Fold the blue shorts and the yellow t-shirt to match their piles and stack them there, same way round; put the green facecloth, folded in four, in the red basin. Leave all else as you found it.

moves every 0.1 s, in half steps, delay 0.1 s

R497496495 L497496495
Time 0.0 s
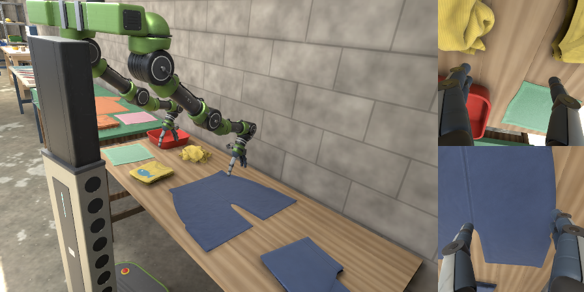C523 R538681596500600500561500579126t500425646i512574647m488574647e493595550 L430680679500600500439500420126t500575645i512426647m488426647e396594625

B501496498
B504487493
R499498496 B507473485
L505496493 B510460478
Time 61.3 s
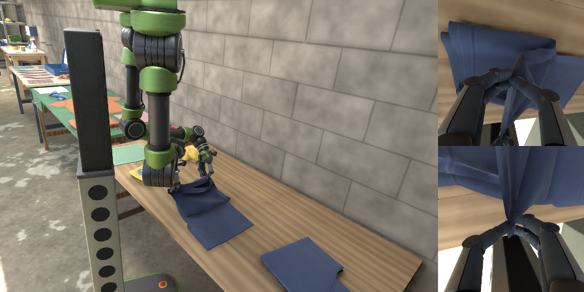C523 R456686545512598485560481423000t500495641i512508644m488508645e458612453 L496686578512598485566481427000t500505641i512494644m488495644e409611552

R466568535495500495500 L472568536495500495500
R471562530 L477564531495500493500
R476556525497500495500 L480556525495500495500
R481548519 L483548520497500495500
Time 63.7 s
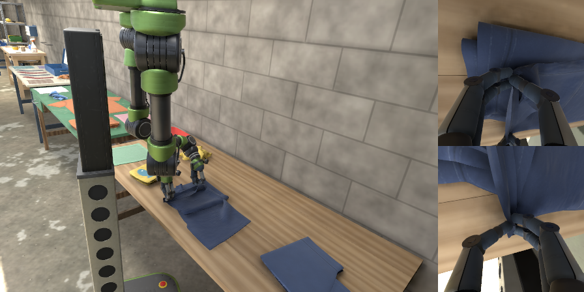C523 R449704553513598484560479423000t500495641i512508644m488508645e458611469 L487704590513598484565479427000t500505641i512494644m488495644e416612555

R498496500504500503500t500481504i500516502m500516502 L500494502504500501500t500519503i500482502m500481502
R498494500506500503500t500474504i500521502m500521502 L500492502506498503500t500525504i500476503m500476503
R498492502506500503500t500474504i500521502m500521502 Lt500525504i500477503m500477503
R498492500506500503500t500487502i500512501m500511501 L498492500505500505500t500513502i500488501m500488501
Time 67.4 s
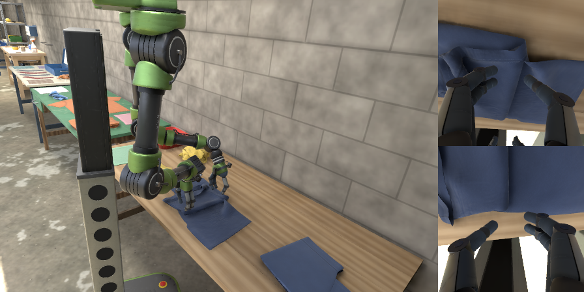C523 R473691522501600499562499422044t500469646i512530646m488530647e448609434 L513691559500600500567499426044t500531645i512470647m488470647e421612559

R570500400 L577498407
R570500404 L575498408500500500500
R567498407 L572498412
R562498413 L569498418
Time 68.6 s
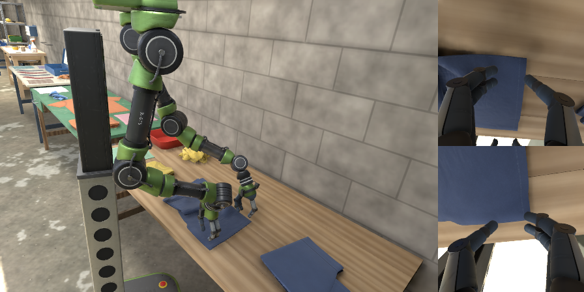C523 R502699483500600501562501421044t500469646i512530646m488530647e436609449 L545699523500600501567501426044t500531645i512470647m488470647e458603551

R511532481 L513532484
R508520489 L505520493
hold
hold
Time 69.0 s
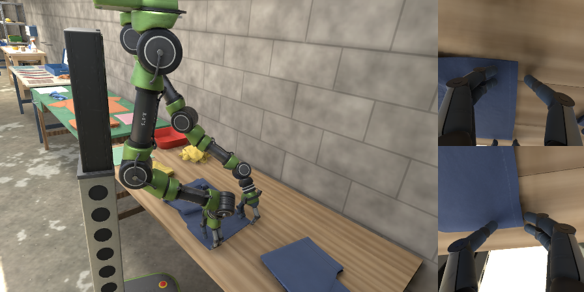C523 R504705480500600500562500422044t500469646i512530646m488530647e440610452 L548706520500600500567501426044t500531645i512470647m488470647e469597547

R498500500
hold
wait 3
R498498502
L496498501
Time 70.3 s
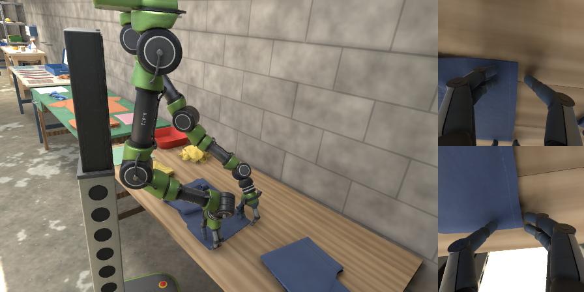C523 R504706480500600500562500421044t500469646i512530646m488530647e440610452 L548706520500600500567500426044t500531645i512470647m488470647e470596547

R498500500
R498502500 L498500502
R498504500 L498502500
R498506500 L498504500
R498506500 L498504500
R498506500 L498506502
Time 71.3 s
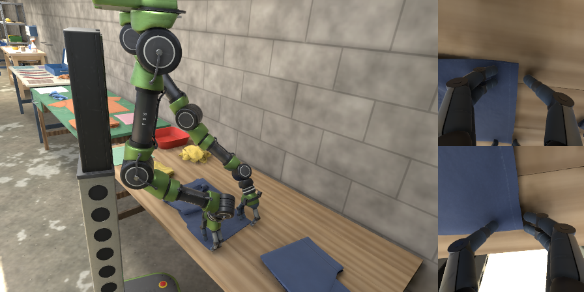C523 R504707480500600500562500421040t500471645i512529646m488528646e441610452 L548707520500600501567501426040t500528645i512471646m488471646e474593546

Rt500515496i500489498m500489497 Lt500503501i500499501m500500501
Rt500510497i500492498m500492498 L496500499m500499501
R498502498t500510498i500492499m500492499 L496500499t500502501i500499501m500499501
Rt500503500i500497500m500497500 L494502501t500493499i500504500m500504500
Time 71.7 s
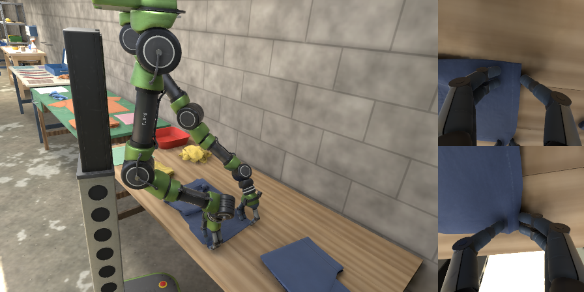C523 R505708480500600501562501422019t500482642i512519644m488519644e441610452 L548707520500600501567501426034t500526645i512474646m488474646e475593546

R498502500t500500502i500500501m500499501 L494504501t500486496i500509498m500509498
R498504500m500501501 Lt500502501i500500501m500500501
Rt500498502 L496502501t500499500i500502500m500502500
Rt500497502i500501501m500502501 Lt500497500i500504500m500504500
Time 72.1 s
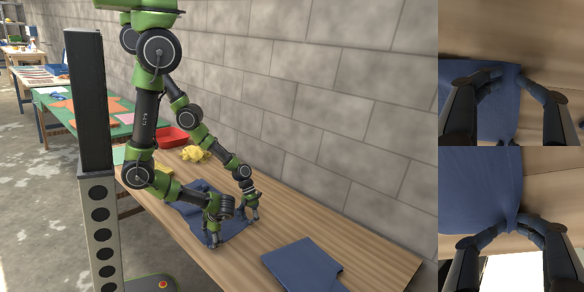C523 R505708480500600500562500421015t500485643i512517645m488516645e441610452 L548708520500600501567501426022t500518643i512479645m488479645e474593546

Ri500502501 L496502501t500495499i500503500m500503500
Rt500496502 Lt500498500i500501500m500501500
Ri500502501m500502501 Lt500501501m500499501
Rt500494502i500503501m500504501 L496504499t500503501i500498501m500498501
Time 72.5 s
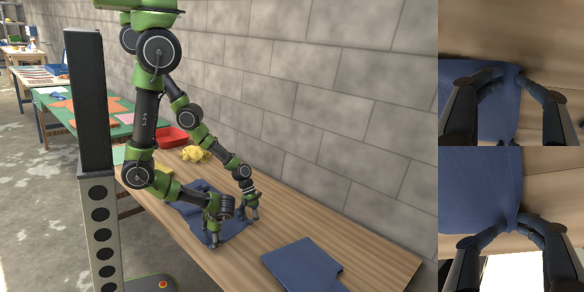C523 R505708480500600500562500421015t500484643i512517645m488517645e441610452 L548708520500600501567501426019t500517643i512481645m488480645e474593546

R498504500t500493502i500505501m500505501 Lt500505502i500497502m500497502
Rt500492502m500506501 Lt500505502
Rt500492502i500505501 L496502501t500504501i500497502
R496504499t500492502i500505501m500505501 Lt500503500m500497501
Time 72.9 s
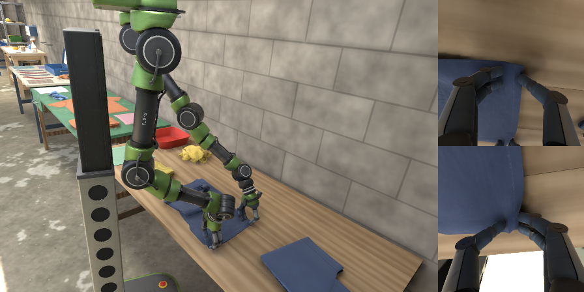C523 R505708480500600500562500421020t500482644i512520646m488519645e442610452 L548707520500600501567501426025t500521645i512479646m488479646e475592546

Rt500499501i500500501m500500501 Lt500498499i500500501m500500501
R496504501t500506499i500495499m500495499 Lt500492498i500503500m500503500
Rt500513496i500489497m500489497 L493502503t500487496i500507498m500507498
Rt500517494i500486496m500486496 Lt500485495i500510497m500510497
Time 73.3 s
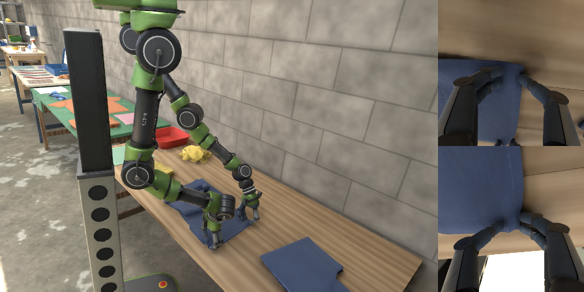C523 R505708480500600500562500421023t500480644i512521646m488521646e441610452 L548707520500600501567501426024t500520645i512480646m488479646e475593546

R498502500t500518492i500485495m500485495 Lt500482492i500515495m500515495
Rt500512495i500490497m500490497 Lt500487495
R498502498t500505499i500494499m500495499 L496500499t500494499i500506499m500507499
R496504499t500500502i500498501m500499501 L496502499t500500501i500502500m500502500
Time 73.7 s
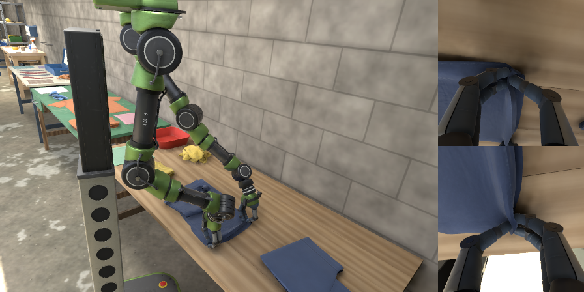C523 R505708480500600500562500421000t500493640i512511643m488510643e441610452 L548708521500600501567501426000t500506640i512489643m488489643e474594547

Rt500498502i500500501m500501501 Lt500502502i500501501m500500501
Rt500498502i500501501m500502501 Lt500503502i500500501
Rt500498502i500501501m500502502 Lt500504503i500498502m500498502
Rt500497502i500502501m500503502 L496504499
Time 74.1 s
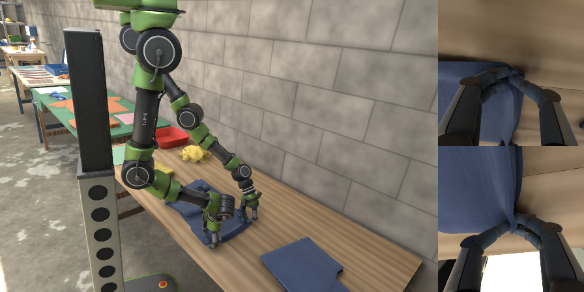C523 R505708480500600500562500421002t500491642i512511645m488510644e441610452 L548708520500600501567500426001t500508642i512489644m488489644e475593546

Rt500496502 Lt500503502i500497502m500497502
Rt500495502i500502501m500503501 L496504501t500504501m500497502
Rt500497502i500501501m500501501 L496502501t500501501
Rt500501500i500498500m500498500 Lt500497499i500501501m500501501
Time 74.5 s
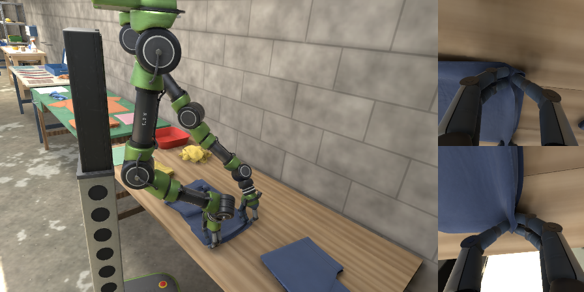C523 R505708480500600500562500422004t500490643i512512645m488511645e441610452 L548708520500600501567500426005t500511644i512489645m488488645e476591546

Rt500506498i500494498m500494498 Lt500492497i500504499m500504499
Rt500508497i500493498m500493498 L494500501t500490496i500506499m500505499
R496504499t500514493i500488495m500488495 Lt500486493i500510496m500510496
Rt500519490i500483493m500483493 L496502501t500485492i500512495m500512495
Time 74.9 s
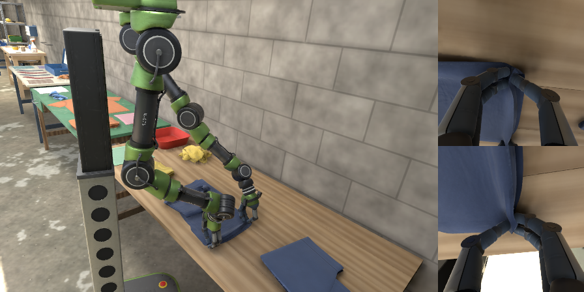C523 R505708480500600500562500421001t500492642i512511645m488510645e441610452 L548708520500600501567501426000t500507643i512490645m488490644e475592546

Rt500520489i500482492m500482492 Lt500480488i500517492m500516492
R496504499 Lt500479488i500518492m500517492
Ri500482491m500482491
hold
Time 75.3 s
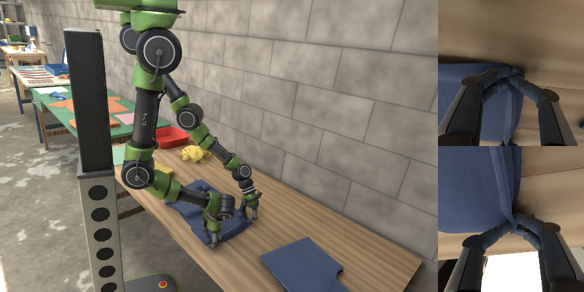C523 R505708480500600500562500421000t500495641i512509645m488509645e441610452 L548708520500600501567500426000t500506642i512490645m488490644e475593546

hold
Lt500480488
Rt500519489
hold
hold
R496506499
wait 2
R496504499 L496500501
R494500501 L496496501
R493492503 L493490503
R491482507 L491482505
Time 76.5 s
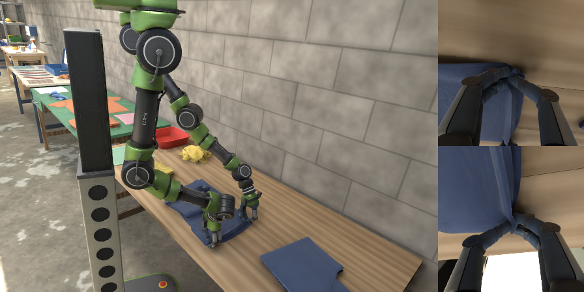C523 R505708480500600500562500421000t500495641i512509645m488509645e441610452 L548708520500600501567500426000t500505642i512491645m488491644e474593546

R489470508 L489472508m500517492
R486458512i500482492 L488462512500500500500
R484450514502500502500 L485452516
R481440517 L485446518
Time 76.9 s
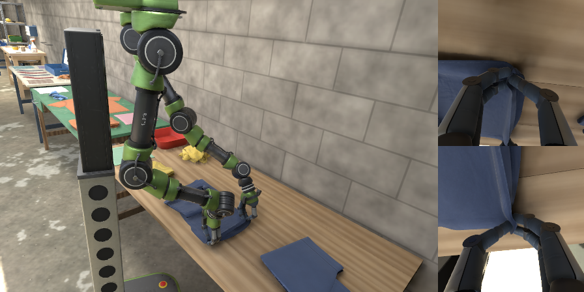C523 R504704481500600500562500421000t500495641i512509645m488508645e439610451 L547704521500600500567500426000t500505642i512492644m488491644e466599549

R479434521 L481440521
R475428529 L478436525
R471424532500502500500 L473432528
R466424537i500482491 L470434534
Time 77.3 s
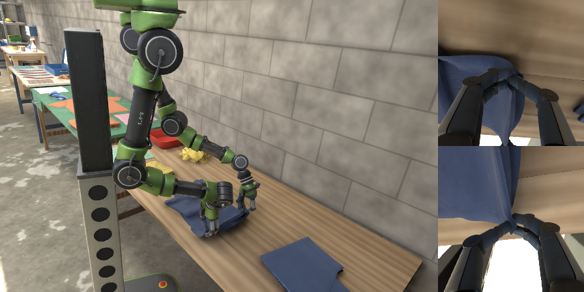C523 R501695484499600501562501421000t500495641i512509645m488508645e434609449 L545696524500600500567500426000t500505642i512492644m488491644e455604551

R461428543498502500500 L466436539498500500500
R456434550498500498500 L463442545
R453442555496500497500 L458448548496500497500
R448450561496500497500 L455456554496500497500
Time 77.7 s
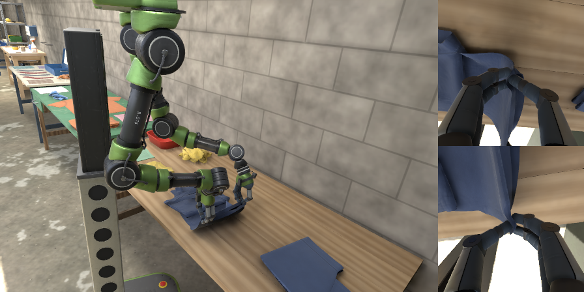C523 R496684490500600500561500421000t500495641i512509645m488508645e430607443 L540686529500600500567500426000t500505642i512492644m488492644e445608554

R445458564496500497500 L453464557495500495500
R441464570497500495500 L450470561495500495500i500517492
R438470571495500495500 L448476563495500495500
R434478575495500495500 L445480564495500495500
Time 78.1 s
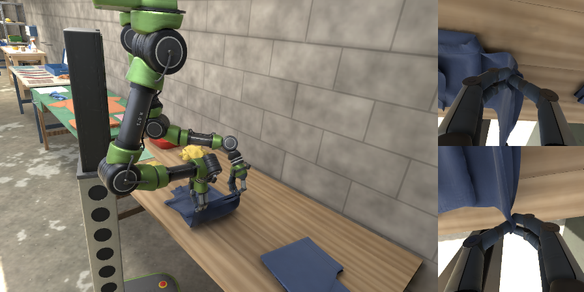C523 R489677500502600497561497421000t500495641i512509645m488508645e432606434 L533680538502600497567497426000t500505642i512492644m488492644e435611557

R431484576495500495500 L443486566495500495500
R431492578497500495500 L443492568495500495500
R431496580497500495500 L441498570495500495500
R431502580497500495500 L443502570495500495500
